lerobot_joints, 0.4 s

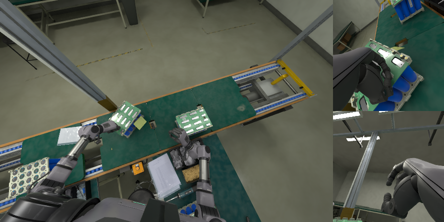R joints -13 -2 86 118 -71 -97, 346 23 1107, 28 93 -24, 38 12 92, 7, tips 16 31 108, 22 62 109, 5 43 74, -11 40 66, -27 38 59. L joints -20 40 89 75 -45 -62, 311 440 947, 0 0 -100, -75 66 0, 0, tips 15 -40 107, 21 -49 108, 5 -45 63, -12 -43 56, -28 -40 51. Torso joints 742. Base. Camera 215 11 1829, 35 7 -93, 20 -98 0
{"right_j1.pos": -12.7, "right_j2.pos": -2.2, "right_j3.pos": 86.0, "right_j4.pos": 118.3, "right_j5.pos": -70.6, "right_j6.pos": -97.4, "right_grip.pos": 7, "right_thumb_x.pos": 15.7, "right_thumb_y.pos": 30.7, "right_thumb_z.pos": 108.0, "right_index_x.pos": 22.3, "right_index_y.pos": 62.2, "right_index_z.pos": 109.4, "right_middle_x.pos": 5.0, "right_middle_y.pos": 43.3, "right_middle_z.pos": 74.0, "right_ring_x.pos": -11.3, "right_ring_y.pos": 39.8, "right_ring_z.pos": 65.6, "right_little_x.pos": -27.0, "right_little_y.pos": 37.5, "right_little_z.pos": 59.0, "left_j1.pos": -20.4, "left_j2.pos": 40.3, "left_j3.pos": 88.9, "left_j4.pos": 75.5, "left_j5.pos": -45.2, "left_j6.pos": -62.1, "left_grip.pos": 0, "left_thumb_x.pos": 14.8, "left_thumb_y.pos": -40.1, "left_thumb_z.pos": 107.1, "left_index_x.pos": 21.1, "left_index_y.pos": -49.1, "left_index_z.pos": 107.5, "left_middle_x.pos": 5.0, "left_middle_y.pos": -44.8, "left_middle_z.pos": 63.4, "left_ring_x.pos": -11.8, "left_ring_y.pos": -42.7, "left_ring_z.pos": 56.3, "left_little_x.pos": -27.7, "left_little_y.pos": -40.1, "left_little_z.pos": 51.3, "t1.pos": 741.7, "forward.pos": 0.0, "left.pos": 0.0, "turn_left.pos": 0.0}

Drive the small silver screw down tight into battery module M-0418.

{"right_j1.pos": -12.8, "right_j2.pos": -2.1, "right_j3.pos": 86.1, "right_j4.pos": 118.3, "right_j5.pos": -70.5, "right_j6.pos": -97.4, "right_grip.pos": 8, "right_thumb_x.pos": 16.1, "right_thumb_y.pos": 31.3, "right_thumb_z.pos": 108.5, "right_index_x.pos": 22.3, "right_index_y.pos": 62.7, "right_index_z.pos": 108.9, "right_middle_x.pos": 5.0, "right_middle_y.pos": 43.6, "right_middle_z.pos": 73.5, "right_ring_x.pos": -11.5, "right_ring_y.pos": 39.7, "right_ring_z.pos": 65.7, "right_little_x.pos": -27.3, "right_little_y.pos": 37.4, "right_little_z.pos": 59.1, "left_j1.pos": -20.1, "left_j2.pos": 40.0, "left_j3.pos": 88.9, "left_j4.pos": 75.2, "left_j5.pos": -45.3, "left_j6.pos": -62.0, "left_grip.pos": 0, "left_thumb_x.pos": 15.9, "left_thumb_y.pos": -35.5, "left_thumb_z.pos": 108.3, "left_index_x.pos": 22.1, "left_index_y.pos": -56.7, "left_index_z.pos": 109.6, "left_middle_x.pos": 5.0, "left_middle_y.pos": -44.2, "left_middle_z.pos": 70.9, "left_ring_x.pos": -11.7, "left_ring_y.pos": -40.2, "left_ring_z.pos": 65.5, "left_little_x.pos": -26.7, "left_little_y.pos": -37.9, "left_little_z.pos": 59.3, "t1.pos": 741.6, "forward.pos": 0.1, "left.pos": 0.1, "turn_left.pos": 0.0}
